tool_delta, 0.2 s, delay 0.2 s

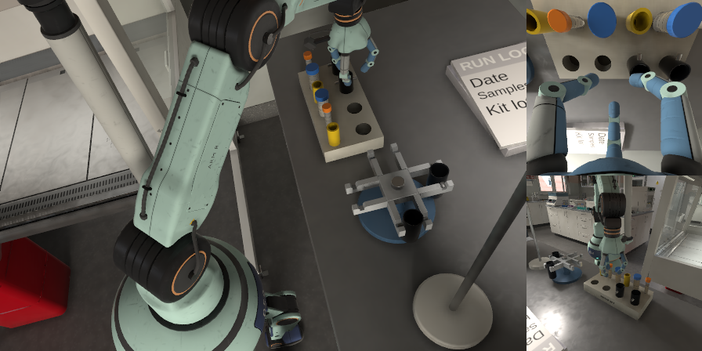R 59 722 758, 0 100 -1, 34 1 94, 48, tips 0 -32 147, 28 16 147, -27 16 146. Base. Camera 874, -18 82 55, 98 22 0

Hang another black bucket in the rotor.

R523540504499500500499t500500500i500500500m500500500
